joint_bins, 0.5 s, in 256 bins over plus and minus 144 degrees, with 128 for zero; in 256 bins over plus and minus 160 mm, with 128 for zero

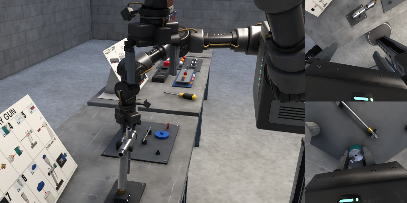R joints 91 -7 -118 57 -66 16 -77, 592 -18 19, 0 0 -100, -82 58 0, 40. L joints 162 41 -136 115 -80 48 106, 400 361 408, 0 0 -100, -65 -76 0, 110. Torso joints 739. Base. Camera 222 1080 624, 22 -91 -36, -97 -25 2

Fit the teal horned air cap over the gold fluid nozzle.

131 130 130 132 127 128 128 70 128 128 128 128 128 128 128 255 128 128 128 128
